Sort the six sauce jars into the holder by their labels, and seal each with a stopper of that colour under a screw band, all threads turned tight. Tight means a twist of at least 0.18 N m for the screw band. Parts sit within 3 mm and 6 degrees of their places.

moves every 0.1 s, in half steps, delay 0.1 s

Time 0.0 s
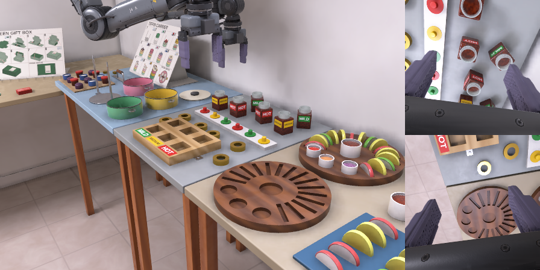C525 R499569508500600500582500557094e423545546 L528596610500600500582500557094e460549670

hold
B497502494
B491507480
B484514463
B477519449
B474522441
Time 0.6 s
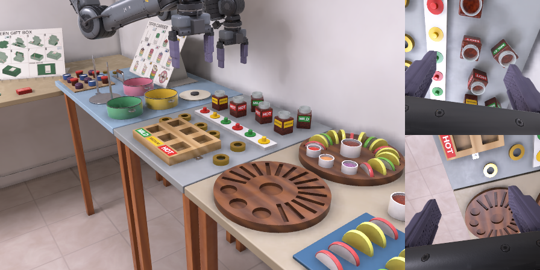C525 R489569509500600500588500548094e417545556 L528596608500600500588500548094e467549675

B475522442
B479518451
B485512466
B493506484
hold
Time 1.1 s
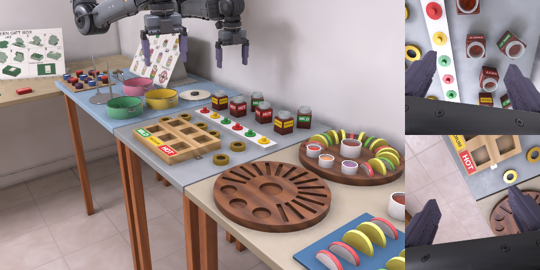C525 R473569515500600500594500533094e410545572 L527596606500600500594500533094e478549681

hold
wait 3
L500500500500500500474
hold
hold
hold
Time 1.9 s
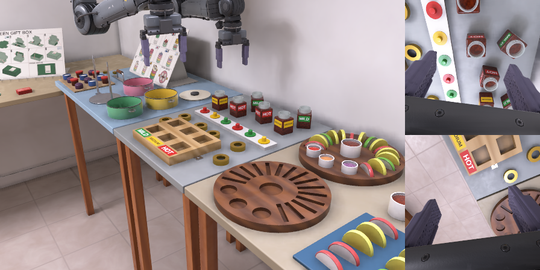C525 R473569514500600500594500534094e410545571 L527596606500600500594500534094e478549681

hold
hold
R498502496498502499500 L501504498
R494508474494508495500 L505526494500494500500
R486516451490514490500 L510552490500488500500
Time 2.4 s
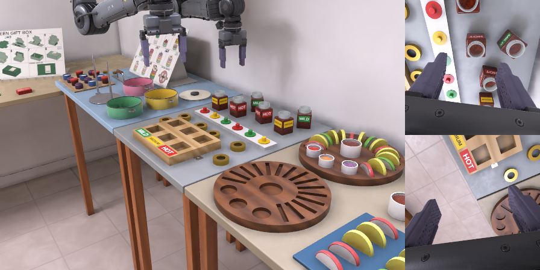C525 R473570512502600498595499531094e409545571 L528599605500600500594500535068e478549680

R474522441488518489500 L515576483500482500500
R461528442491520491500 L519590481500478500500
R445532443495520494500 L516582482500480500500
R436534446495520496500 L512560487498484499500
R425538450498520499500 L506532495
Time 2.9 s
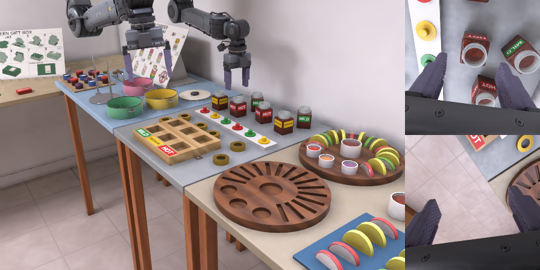C525 R461578496508599490599494513094e403547570 L532620601500600500586500551068e476552671

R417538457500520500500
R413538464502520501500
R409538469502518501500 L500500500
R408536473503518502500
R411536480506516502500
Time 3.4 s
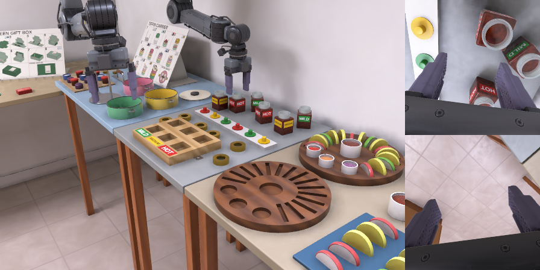C525 R436588486505599491600494494094e394549571 L532621601500600500586500552068e476553670

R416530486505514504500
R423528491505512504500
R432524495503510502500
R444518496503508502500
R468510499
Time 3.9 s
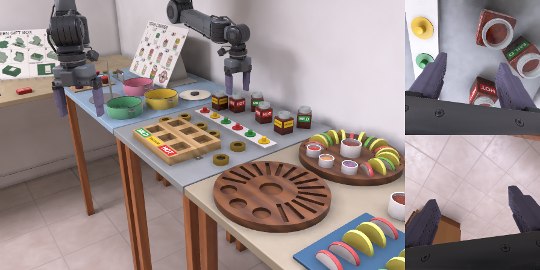C525 R416596483502600495599497483094e388551572 L532621601500600500586500552068e476553670

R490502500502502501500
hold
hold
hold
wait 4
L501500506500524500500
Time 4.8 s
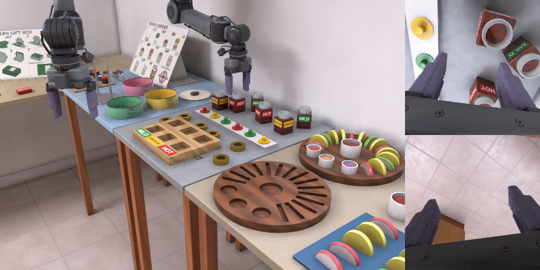C525 R415596483502600495598498483094e388551572 L532621601500600500586500552068e476553670

L502502514500552500500
L502504521500576500500
L500506524500592500500
L501506526500600500500e492498501
L503504527500602500500
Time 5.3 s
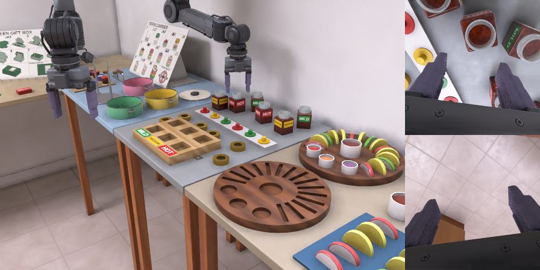C525 R415596483502600495598498483094e388551572 L532622605500600500600500491068e472551671

L502504531500612500500
L499506529500602500500
L499506522500582500500
L501504516500562500500
L501502508502534501500
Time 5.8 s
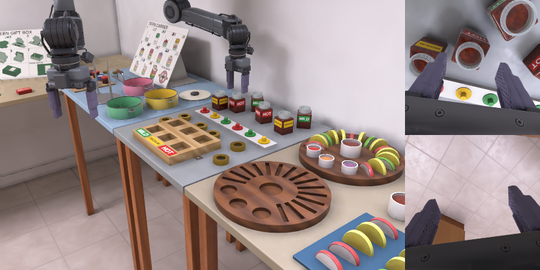C525 R415596483502600495598498483094e388551572 L533623612501600500555499416068e474551673

hold
hold
hold
L498518499
L497538498500498500500
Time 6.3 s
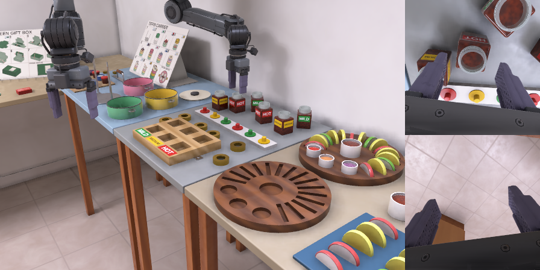C525 R415596483502600495598498483094e388551572 L533624613500600500547500412068e476551673

L499546502
L500544500
L500536500
L500526500
L500514500
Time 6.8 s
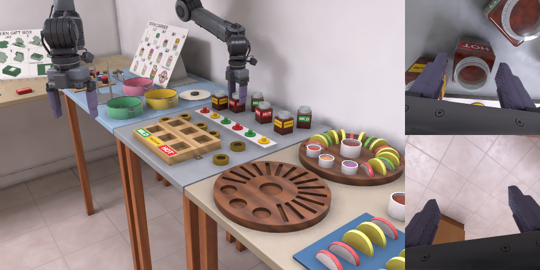C525 R415596483502600495598498483094e388551572 L533635613500600501547501412068e487551680

hold
hold
L500500500498500499470
hold
hold
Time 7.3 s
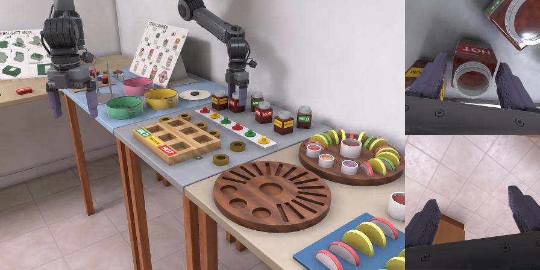C525 R415596483502600495598498483094e388551572 L533636613500600500548500412068e488550681

hold
hold
hold
L500496500500500500490
L500474500500500500490
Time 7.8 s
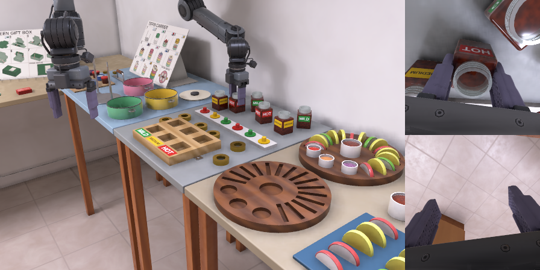C525 R415596483502600495598498483094e388551572 L533636613500600500548500412050e487550681

L498450496500500500490
L490440483500498500500
L481446464
L466464438502498501500
L454480417502498501500
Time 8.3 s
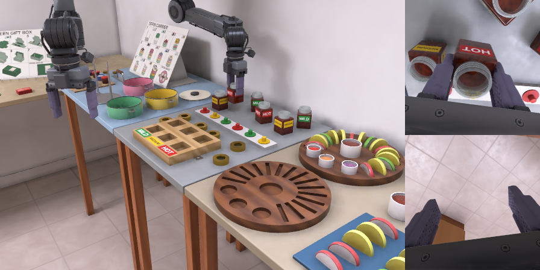C525 R415596483502600495598498483094e388551572 L528623605500600500549500413050e478552673

L448490408500496500500
L447498407
L447500407499498502500
L448500405499498502500
L446500404500496500500
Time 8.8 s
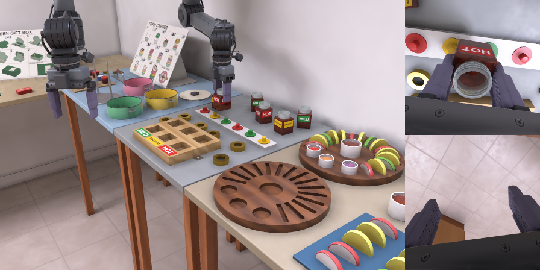C525 R415596483502600495598498483094e388551572 L514622579500600500551500414050e490556663

L447500407
L447500407497498500500
L447500407497496500500
L447500407
L448500405500498500500
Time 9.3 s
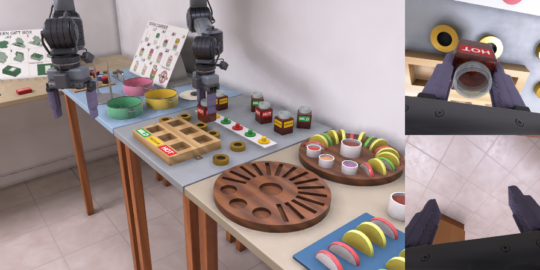C525 R415596483502600495598498483094e388551572 L499623553500600500554500416050e497558641

L448500405500498500500
L447498407499496502500
L447498407
L447500410500498500500
L456498424500498500500
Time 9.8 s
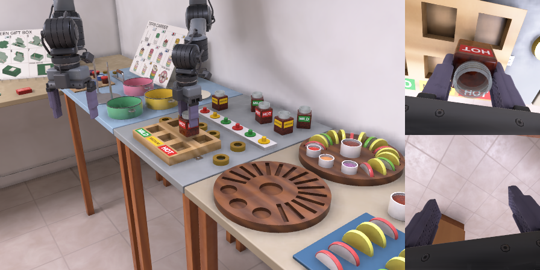C525 R415596483502600495598498483094e388551572 L484624527500600501556500417050e496552614

L470498443
L484498471
hold
hold
hold
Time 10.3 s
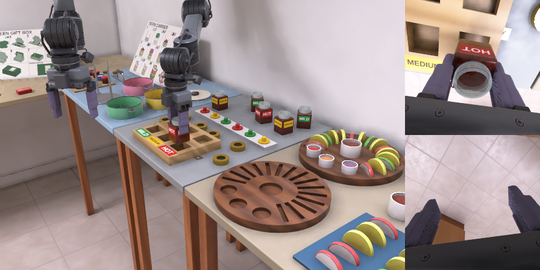C525 R415596484502600495598498483094e388551572 L480623519500600500556500417050e494547605

L502516501500498500500
L503532502
L503538502
L502534501
L500528500
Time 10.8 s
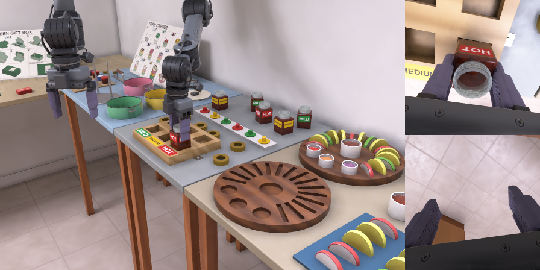C525 R415596483502600495598498483094e388551572 L480631520500600500557500418050e495546603

L500520500
L501510498
L500502500
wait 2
L500502500500500500518
hold
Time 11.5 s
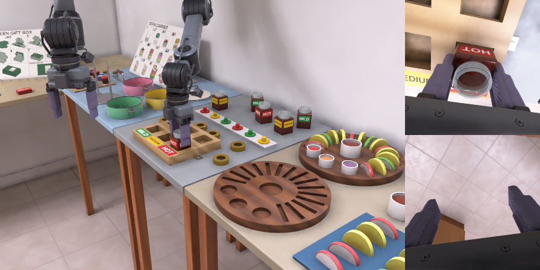C525 R415596483502600495598498483094e388551572 L480634520500600500557500418050e495545602

hold
hold
hold
hold
L500486500
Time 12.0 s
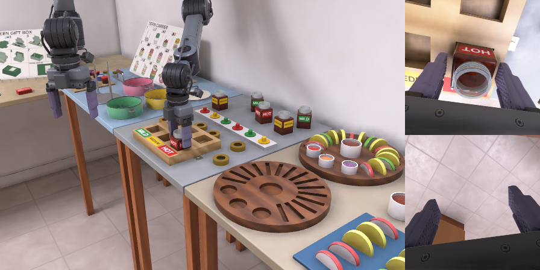C525 R415596483502600495598498483094e388551572 L480634520500600500557500418068e495545602

L498464499
L503446502500498500500
L509438504500494500500
L529448514500484500500
L557464524500470500500
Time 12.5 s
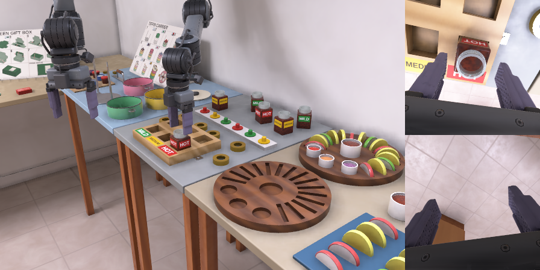C525 R415596483502600495598498483094e388551572 L483621521500600500562500421068e495549609

L580482536500462500500
L591494539500458500500
L592502540500456500500
L593506538501456498500
L593508538501456498500
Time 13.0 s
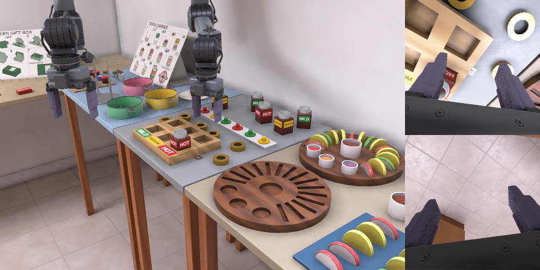C525 R415596483502600495598497483094e388551572 L507619531500600500588500452068e499554621

L593506538500458500500
L592506540500458500500
L592506540500456500500
L592506540500456500500
L592506540500458500500
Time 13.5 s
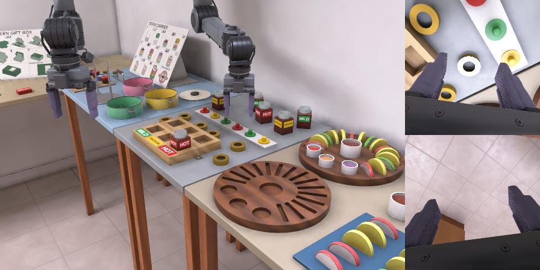C525 R415596483502600495598497483094e388551572 L533621543500600500600500493068e503556627

L593506538501458498500
L593506538501456498500
L593506538500456500500
L591506539500458500500
L581504534501462498500
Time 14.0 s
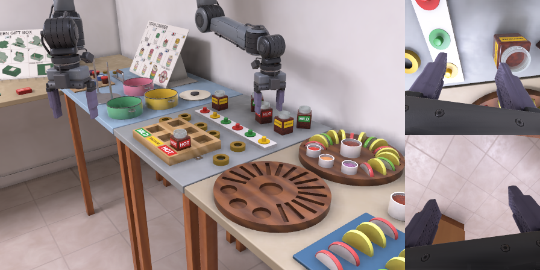C525 R415596483502600495598497483094e388551572 L559622554499600500594501533068e508555627

L566504528501470498500
L541502518500482500500
R500500500 L517502507500492500500
hold
hold
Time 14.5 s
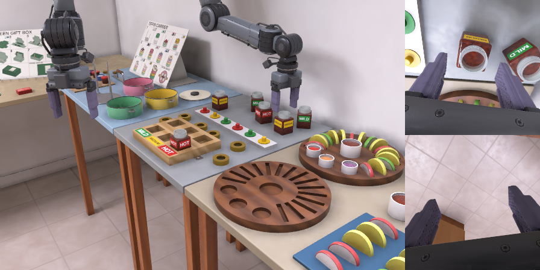C525 R415596483502600495598498483094e388551572 L569623558500600500588500548068e512554626

hold
L500518500
L502536501500502500500
L502546501
L502546501
L500538500
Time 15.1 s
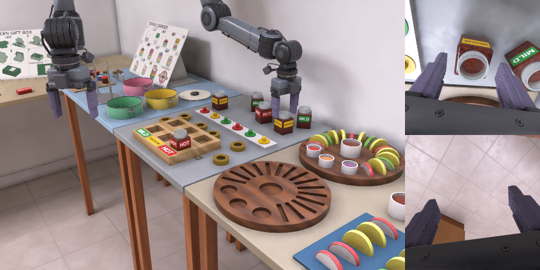C525 R415596483502600495598498483094e388551572 L569631558500600500588500547068e514553625

L499526502
L500512500
L500504500
hold
L498500499500500500470
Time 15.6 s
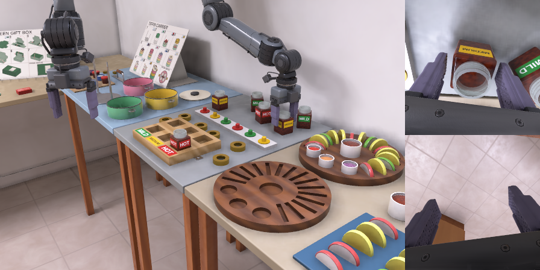C525 R415596483502600495598498483094e388551572 L569636558500600500588500547068e514553624

hold
hold
hold
hold
hold
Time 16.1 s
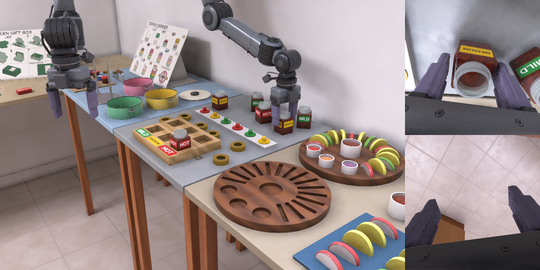C525 R415596483502600495598498483094e388551572 L569636558500600500588500547050e514553624

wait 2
L500496500500500500490
L500476500
L498452499
L487442498
L468446494500498500500
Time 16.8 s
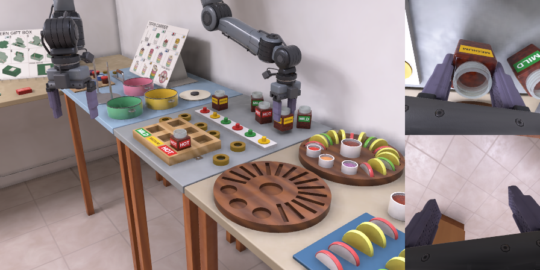C525 R415596483502600495598498483094e388551572 L569629558500600500588500547050e512554626

L436462486
L411478483500498500500
L400492481500496500500
L399498479
L399500479500498500500
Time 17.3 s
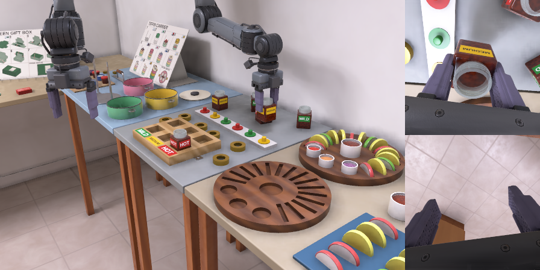C525 R415596483502600496598498483094e388551572 L547622554500600500587500549050e502557633

L399500479500496500500
L396500479
L398500478499498502500
L399500479499496502500
L399502479
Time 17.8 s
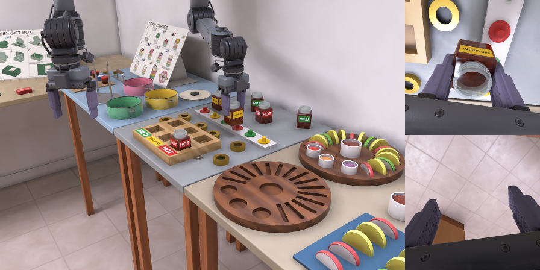C525 R415596483502600495598498483094e388551572 L519622548500600500585500552050e497557635

L400502481502498501500
L399500479502496501500
L399498479500496500500
L399500479
L398500480499498502500
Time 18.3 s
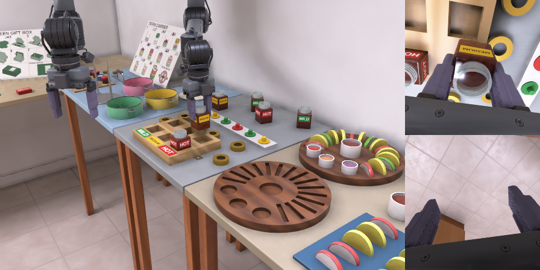C525 R415596483502600495598498483094e388551572 L490623542500600500584499555050e492556630

L401500480499496502500
L417500484
L441498486500498500500
L469498492
hold
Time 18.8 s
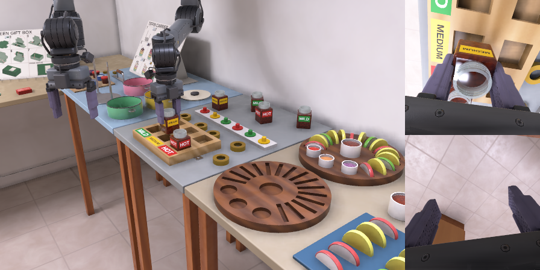C525 R415596483502600495598498483094e388551572 L468623537500600500582500557050e486555624

hold
hold
hold
hold
hold
Le510502503
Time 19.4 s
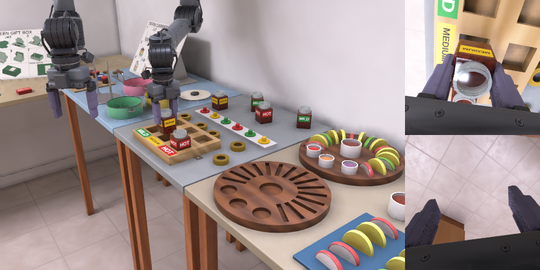C525 R415596483502600495598498483094e388551572 L468623537500600500582500557050e486555624

hold
L503508500e509502501
L498524499e504500498
L500536500
L498538499
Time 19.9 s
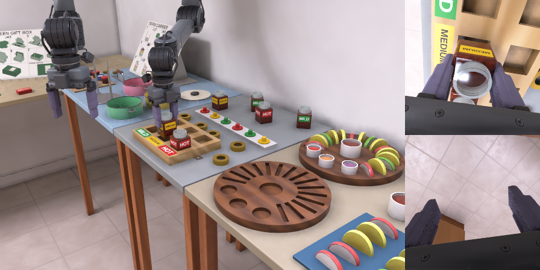C525 R415596483502600495598498483094e388551572 L468628538500600500582500557050e488555624

L498532499
L500524500
L502514501
hold
hold
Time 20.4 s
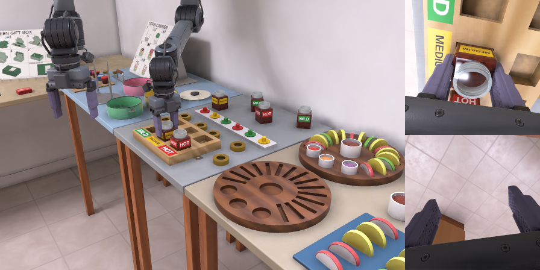C525 R415596483502600495598498483094e388551572 L468634537500600500582500557050e487554622

L500502500500500500518
hold
hold
hold
hold
hold
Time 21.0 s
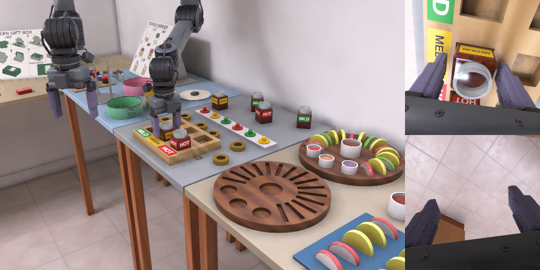C525 R415596483502600495598498483094e388551572 L468634537500600500582500557068e487554622

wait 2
Le511500498
L500496500
L503476500
L499452502
L503434507
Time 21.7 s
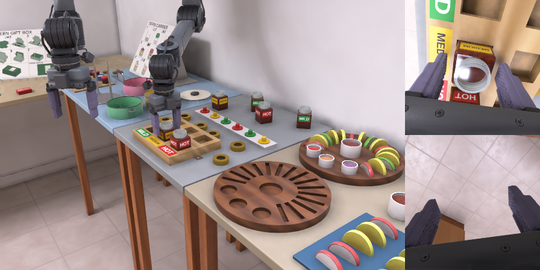C525 R415596483502600495598498483094e388551572 L468629538500600500582500557068e489555624

L509426514
L523440539
L537460564
L547484581
L548500587500502500500
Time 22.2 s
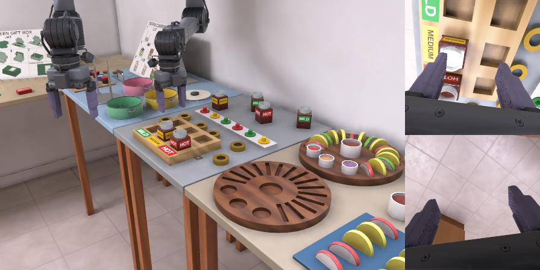C525 R415596483502600496598497483094e388551572 L476615550500600500582500557068e494558639

L549510590
L550512588
L551512586
L551512586
L550510588
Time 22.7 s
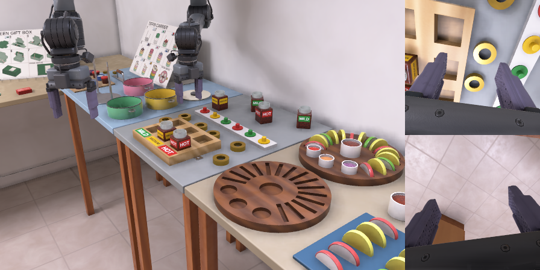C525 R415596483502600496598497483094e388551572 L489618575500600499583501556068e496556665

L550510588
L550512588
L548512587501502498500
L548510587
L549510585
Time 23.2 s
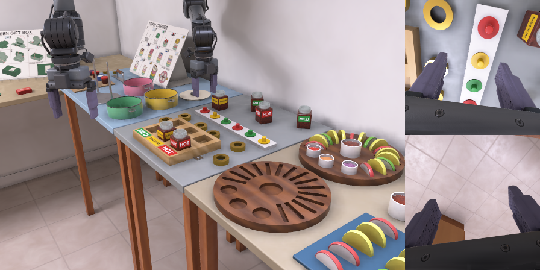C525 R415596483502600496598497483094e388551572 L503621600500600500583500555068e488547687

L549510585
L549510582e423470521
L541508569e435478507
L530506551e454486499
L516504526e477492498
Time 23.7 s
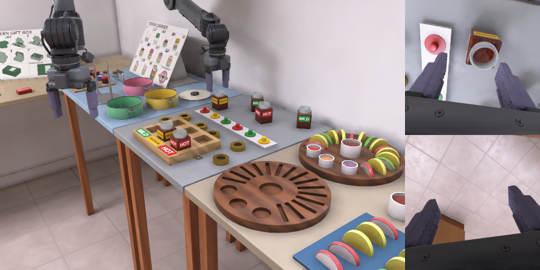C525 R415596483502600495598497483094e388551572 L515623620500600500583500555068e468540692

L506502509e497498500
L502500501e506500502
Le504500501
hold
hold
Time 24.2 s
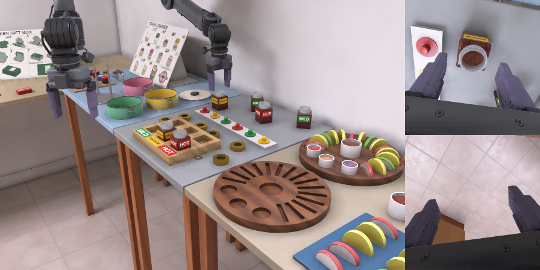C525 R415596483502600495598498483094e388551572 L515623621500600500583500555068e468540692

L502518501
L500538503500502500500
L502546501
L500546500
L500538500
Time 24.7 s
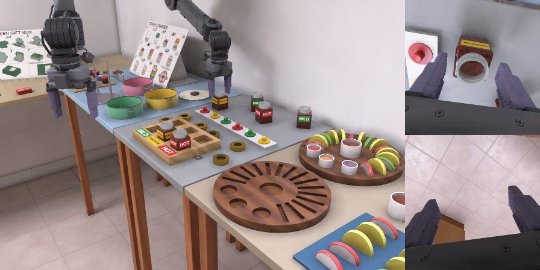C525 R415596483502600495598498483094e388551572 L516633621500600500584500554068e473541692

L500526500
L500512500
L500504500
hold
L500500500500500500470
hold
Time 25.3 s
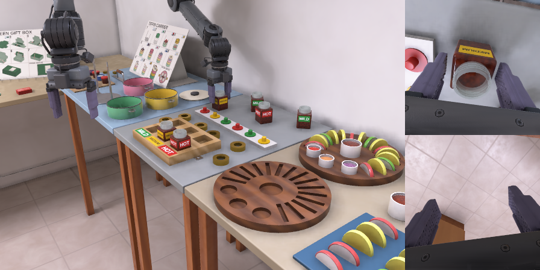C525 R415596483502600495598498483094e388551572 L516636621500600500584500554068e475542692

hold
hold
hold
hold
L500496500500500500490
L500476500500500500490
